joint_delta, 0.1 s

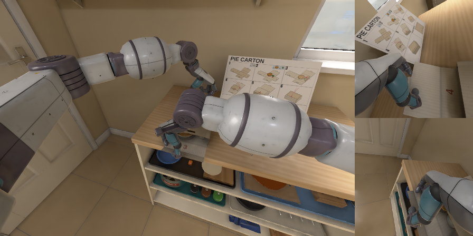R joints 116 16 -87 114 64 -73 45, 559 209 9, -13 -12 -98, 56 81 -17, 31, tips 24 22 136, 24 93 137, 8 55 93. L joints 125 44 -86 83 93 -62 -13, 883 189 86, -3 10 -99, -65 76 9, 31, tips 24 -23 135, 24 -95 138, 8 -55 93. Torso joints 292. Base. Head 25 38. Camera 252 36 453, 71 33 -62, 42 -91 0

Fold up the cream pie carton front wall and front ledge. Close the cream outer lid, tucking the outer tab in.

R500498498495503499497499t499502500i499502501m500500500 L474476505447502511464498t500500500i500503499m500500500 B500500500 E499500
